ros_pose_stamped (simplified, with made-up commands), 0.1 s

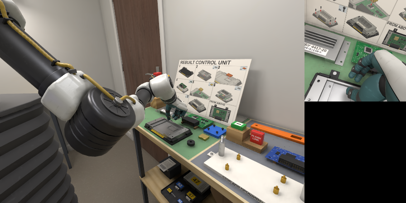R 442 -474 50, 21 29 -93, 69 -72 -7, 17, tips 15 31 124, 23 63 126, 6 63 125, -10 40 63, -22 40 57. Base. Camera -199 -581 356, 90 28 -32, 26 -96 -9
pose: {position: {x: 0.4415, y: -0.4743, z: 0.0501}, orientation: {x: -0.915, y: -0.360, z: -0.154, w: 0.099}}
gripper: {position: 0.0169}
thumb: {thumb_x: 0.0151, thumb_y: 0.0309, thumb_z: 0.1243}
index: {index_x: 0.0233, index_y: 0.0628, index_z: 0.1259}
middle: {middle_x: 0.0060, middle_y: 0.0627, middle_z: 0.1254}
ring: {ring_x: -0.0099, ring_y: 0.0405, ring_z: 0.0635}
little: {little_x: -0.0220, little_y: 0.0401, little_z: 0.0566}
base: {forward: 0.0000, left: 0.0000, turn_left: 0.000}

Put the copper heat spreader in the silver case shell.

pose: {position: {x: 0.4420, y: -0.4741, z: 0.0647}, orientation: {x: -0.915, y: -0.360, z: -0.154, w: 0.100}}
gripper: {position: 0.0164}
thumb: {thumb_x: 0.0151, thumb_y: 0.0314, thumb_z: 0.1243}
index: {index_x: 0.0233, index_y: 0.0626, index_z: 0.1259}
middle: {middle_x: 0.0059, middle_y: 0.0624, middle_z: 0.1255}
ring: {ring_x: -0.0099, ring_y: 0.0405, ring_z: 0.0655}
little: {little_x: -0.0220, little_y: 0.0401, little_z: 0.0586}
base: {forward: 0.0001, left: 0.0001, turn_left: 0.000}
